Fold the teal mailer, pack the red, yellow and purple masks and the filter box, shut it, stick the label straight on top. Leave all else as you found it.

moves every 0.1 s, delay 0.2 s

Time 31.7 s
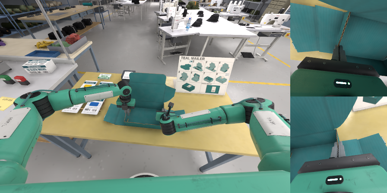C546 R532648356509554584599501489003e616589310 L468652351498599486599500489003e389582315

hold
L500499499500500500500
hold
hold
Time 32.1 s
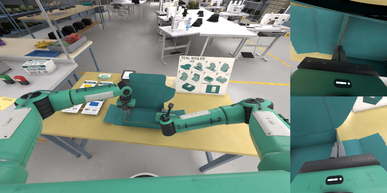C547 R532648356509552585599501489003e615590310 L468653350498599485599500489002e390582314

hold
L500500499500500500520
hold
hold
L500499500
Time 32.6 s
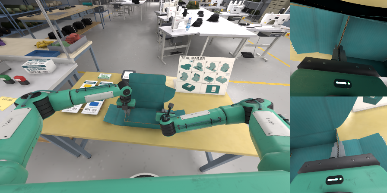C547 R532648355509553585599501489003e615590310 L468653350498599485599500489014e390582314

hold
L499490500501500500500
L498477500
L489466503502500498500
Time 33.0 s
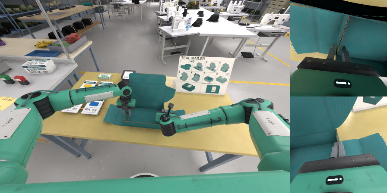C547 R532648355509553585599501489003e615590310 L468653350498599485599500489022e390583314

L478462505504500494490
L464469506505499490500
L454482505507498487494e450492463
L449494505508498485500e448498454
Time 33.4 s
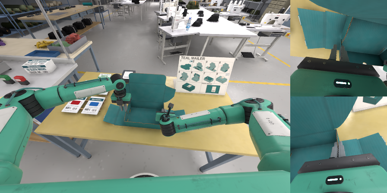C547 R532648355509553585599501489003e615590310 L462639352504599490599495489012e383577312

L448498505508498485495e452499451
L451506506508498485500
L453516508508497485500
L460529508507497487500
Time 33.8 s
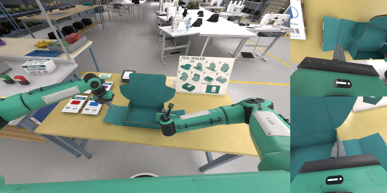C547 R532648355509553585599501489003e616590310 L441636355525597501596475490000e362575294

L469537509506497489500
L484540507504498493500
L498536504503499497500
L510524501501500498500
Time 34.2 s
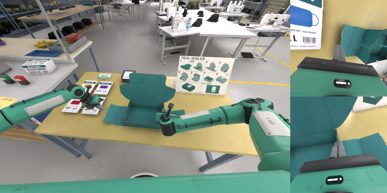C546 R533648356509553585599501489003e616590310 L426649358542590512591459491000e352580278

L516511499500500498500
L518501499501499497500e504502506
L518496498501499496500
L517488499501499494500
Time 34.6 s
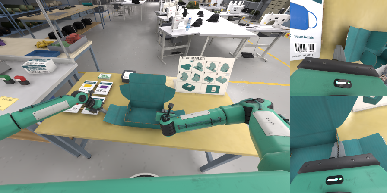C547 R532648355509553585599501489003e616590310 L428658359544589513590457490000e353585278

L519481498501499492500
L523478499502498491500
L527479500503498490510
L530484501503497491500
